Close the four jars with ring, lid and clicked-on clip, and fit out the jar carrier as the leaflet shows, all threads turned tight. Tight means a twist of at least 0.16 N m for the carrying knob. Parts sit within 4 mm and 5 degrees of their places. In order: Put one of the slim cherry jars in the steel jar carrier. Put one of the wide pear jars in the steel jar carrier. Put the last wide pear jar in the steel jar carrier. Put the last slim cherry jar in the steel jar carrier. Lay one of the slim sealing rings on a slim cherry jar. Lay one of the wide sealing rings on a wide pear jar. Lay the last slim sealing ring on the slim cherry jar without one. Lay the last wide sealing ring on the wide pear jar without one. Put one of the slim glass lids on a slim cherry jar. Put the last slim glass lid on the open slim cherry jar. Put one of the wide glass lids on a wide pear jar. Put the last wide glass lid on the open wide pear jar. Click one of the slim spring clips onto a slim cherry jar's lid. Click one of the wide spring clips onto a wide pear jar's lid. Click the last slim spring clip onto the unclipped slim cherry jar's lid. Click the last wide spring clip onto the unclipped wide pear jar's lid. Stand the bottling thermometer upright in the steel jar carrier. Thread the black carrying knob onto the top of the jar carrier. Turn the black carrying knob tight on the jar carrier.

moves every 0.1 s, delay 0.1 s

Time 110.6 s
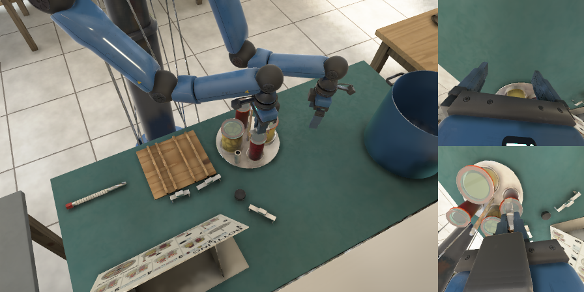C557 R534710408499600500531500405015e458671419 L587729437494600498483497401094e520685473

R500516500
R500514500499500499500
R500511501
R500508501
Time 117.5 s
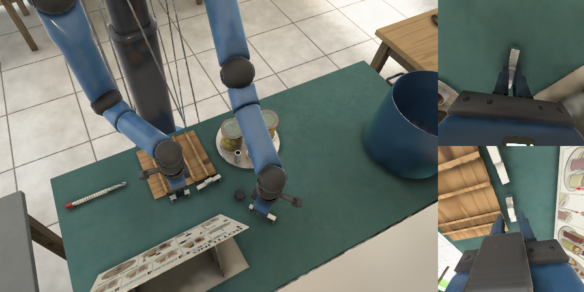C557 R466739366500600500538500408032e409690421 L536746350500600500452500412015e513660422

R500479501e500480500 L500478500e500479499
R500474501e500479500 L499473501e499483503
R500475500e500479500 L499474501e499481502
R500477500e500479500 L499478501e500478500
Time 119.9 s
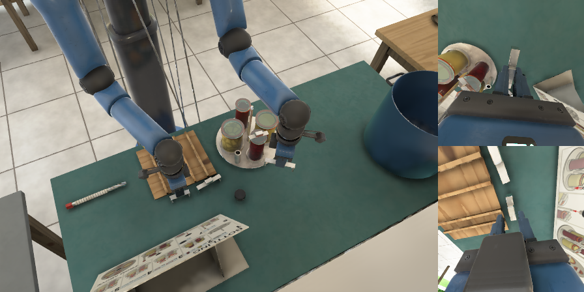C557 R466738366499600500538500408032e409665420 L549710379500600500479500402015e511656450

L514484547501487500500
L510485548500487500500
L504490549500487500500
L499495549501487500500
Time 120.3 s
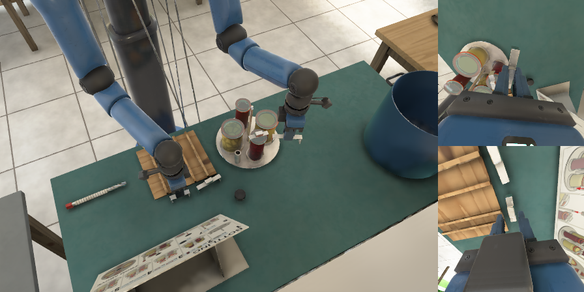C557 R466739366500600500538500408032e409665420 L555703400500600499499499400015e509661463

L492503547501488500500
L485511543501488501500
L480519538501488500500
L478523532501488500500
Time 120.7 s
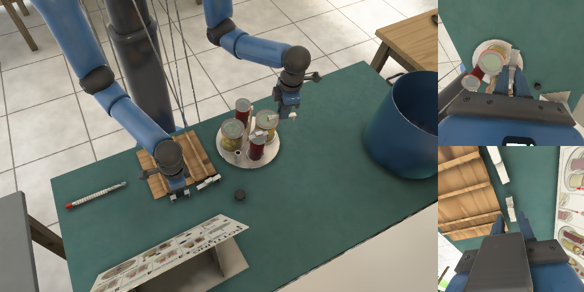C557 R466739366500600500538500408032e409665420 L552704420500600500518500402015e500665478

L481520522500491500500
L488514512500494500500
L494507505
hold
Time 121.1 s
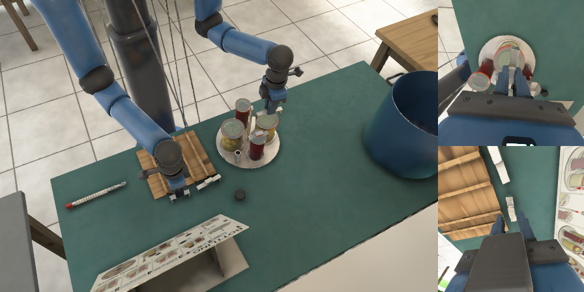C557 R465739366500600500538500408032e409665420 L544712430500600500531500405015e490665488

L500500500
hold
R500500500
R500503500 L500502501
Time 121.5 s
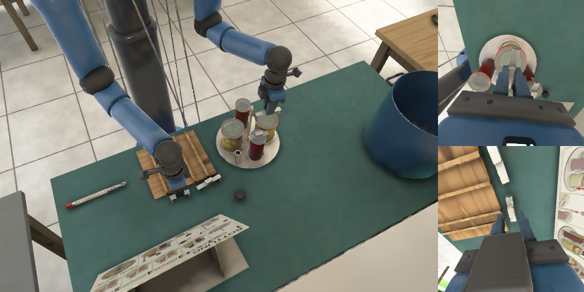C557 R466739366500600500538500408032e409665420 L543713431500600500532500405015e490665489

R501507499500500499500 L501506501
R501512499 L501511500
R501515499 L501514500
R500513500 L500515500
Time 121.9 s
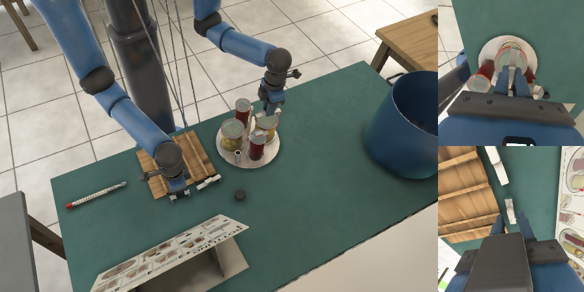C557 R466742365500600500538500408032e410665420 L543716431500600500532501405015e490665489

R500509501 L500515500
R500505500 L499512500
R500501500500500500468 L499509501499499500500
L500509500
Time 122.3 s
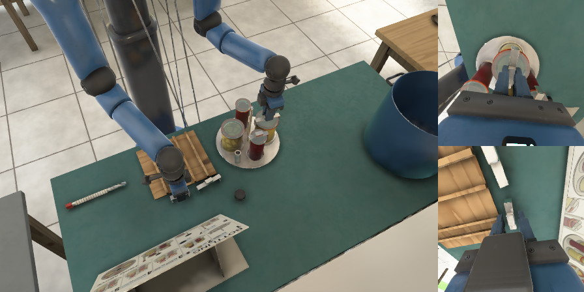C557 R466747365500600500538500408032e411664419 L544722431500600500532500405015e489665489

L500512500
L500512500
hold
hold
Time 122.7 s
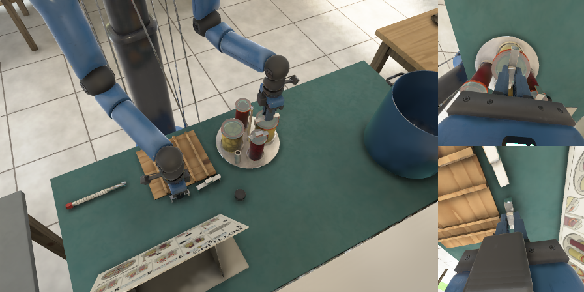C557 R466746366501600500538500408015e411664419 L544722431501600500532499405015e490665489

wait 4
R502501498
hold
hold
R502501498
hold
hold
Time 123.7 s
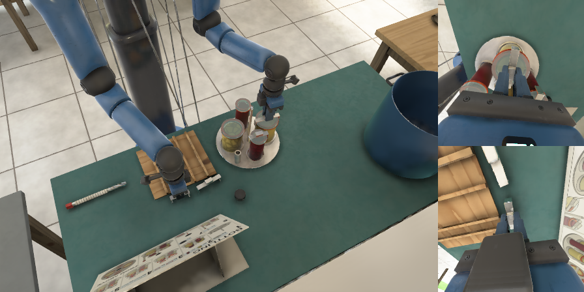C557 R466746365500600500538500408015e411664418 L544722431501600500532499405015e490665489

L500509500
L500506500
L500503500
L500500500501500500513
hold
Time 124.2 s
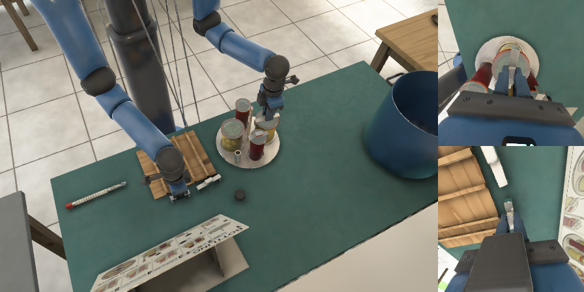C557 R466746365500600500538500408015e411664418 L544722431500600500532500405015e489665490

hold
hold
L500499500
hold
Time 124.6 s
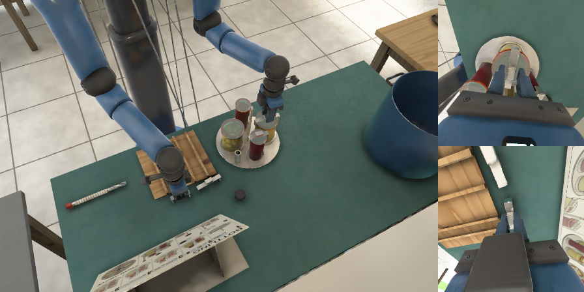C557 R466746365500600500538500408015e411664418 L544722431500600500532500405028e489665490

hold
hold
L500492500
R500500500 L501485499
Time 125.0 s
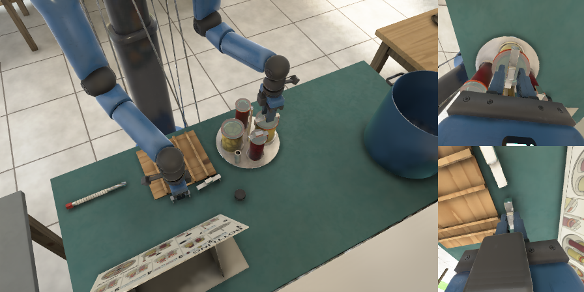C557 R466746365500600500538500408015e411664418 L543721431500600501532500405028e489665490

R500494500 L509482499
R501485502 L520481499
R506476509 L533479499
R511471517500501500500 L543479499
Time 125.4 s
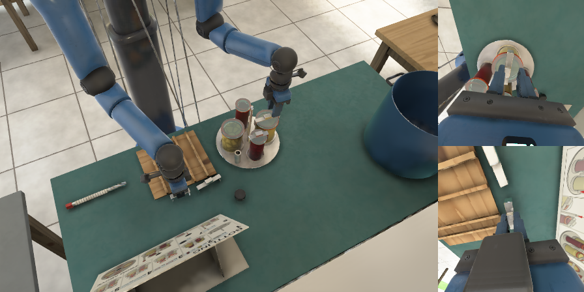C557 R467742366501600500538500408015e411665419 L550713431500600500532500405028e492665487

R517468526 L548480498
R522467533 L550480498500500500500
R525468537501501501500 L550480498
R528470538 L549481498
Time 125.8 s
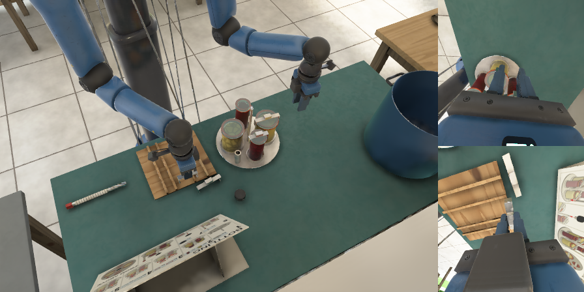C557 R475727378501600499537499407015e408665423 L571704430500600500532500405028e506664476

R530471536501501500500 L549482498
R532472536 L550482498
R533473536501501500500 L550482498
R533474537 L550482499
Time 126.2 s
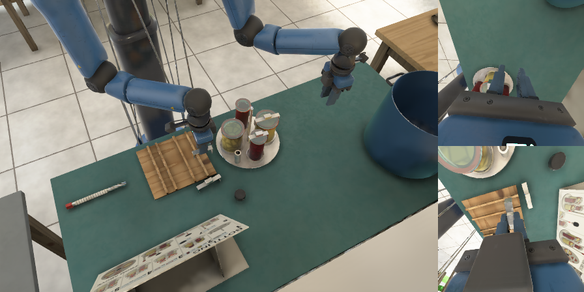C557 R488715394500600499536499407015e412665423 L593696429500600500532500405028e523658468

R532476539501501500500 L550482499
R531478541 L550481498
R529481543500501500500 L550481497
R527485545 L549481497
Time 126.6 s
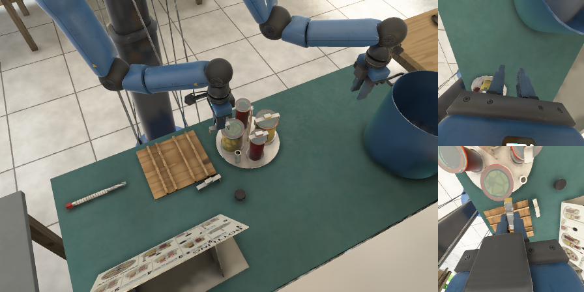C557 R501705412500600500534500406015e423663424 L615688428500600500532500405028e542647462

R526492545501501500500 L548481498
R519497533 L543483497
R508500514 L526490498
R501500502
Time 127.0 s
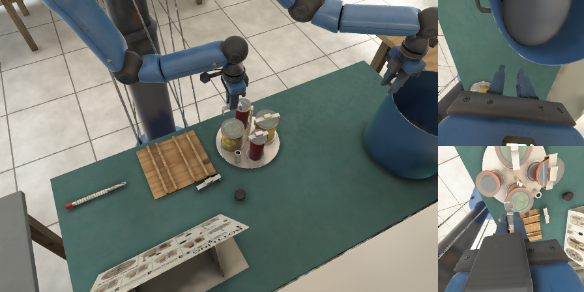C557 R511702428500600500533500406015e432660427 L635680428500600500532500405028e560628458

hold
L498499499
hold
hold
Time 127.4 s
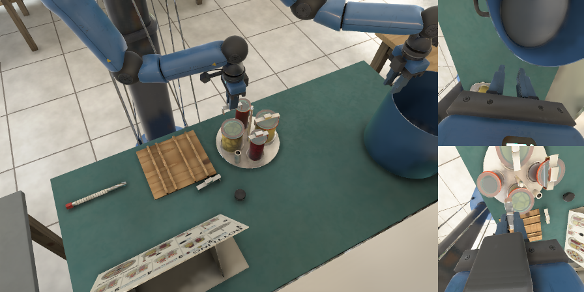C557 R511702428500600500533500406015e433660427 L635680427500600500532500405028e562626458

R500500501
R499499502
hold
hold
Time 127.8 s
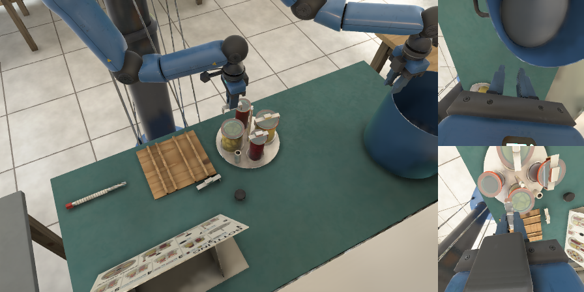C557 R511702428500600500533500406015e432660427 L636680427500600500532500405028e562626458

hold
R500500500
R501500501
R501500502
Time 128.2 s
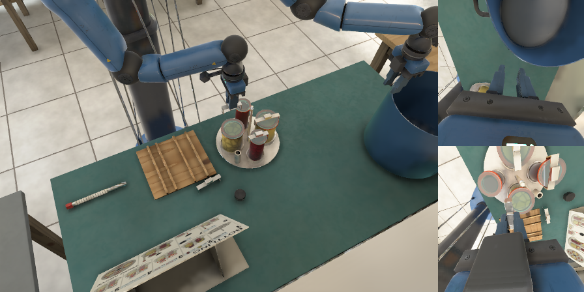C557 R510702428500600500533500406015e432660427 L636680427500600500532500405028e562626458

hold
hold
hold
hold
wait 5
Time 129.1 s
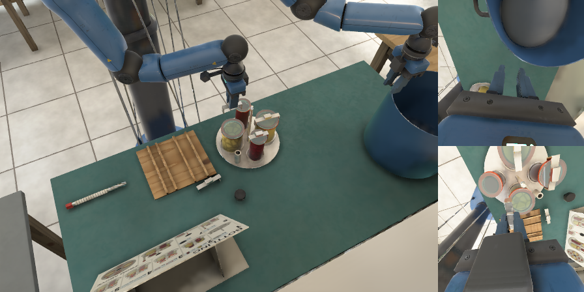C557 R511702429500600500533500406015e433660428 L636680427500600500532500405028e562626458

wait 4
B499501504
B496503515
B491507531
B486511546
